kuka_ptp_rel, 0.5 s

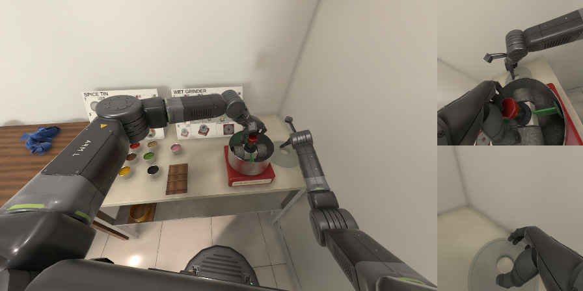R joints 37 13 -13 69 -7 -66 78, 659 -302 87, 39 24 -89, 51 -86 -1, 76, tips 15 1 125, 24 92 126, 6 92 126, -10 40 66, -22 39 60. L joints 89 13 -96 75 87 -47 5, 536 -80 213, 0 0 -100, -52 86 0, 29, tips 16 -16 107, 16 -77 108, 6 -44 67, -10 -42 58, -22 -40 52. Torso joints 390. Base. Head 7 47. Camera 73 9 661, 68 8 -73, 12 -99 0

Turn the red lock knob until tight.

R: PTP_REL {A1 -0.01, A2 -0.01, A3 0.00, A4 -0.13, A5 -0.01, A6 0.13, A7 0.03}
R: GRIP(75.8)
L: PTP_REL {A1 -3.78, A2 -7.45, A3 5.05, A4 4.40, A5 -32.75, A6 -29.97, A7 63.17}
L: GRIP(29.2)
L: SET_middle({middle_x 0.0, middle_y 1.0, middle_z 5.2})
L: SET_ring({ring_x 0.1, ring_y 1.6, ring_z 2.7})
L: SET_little({little_x 0.3, little_y 1.8, little_z 1.7})
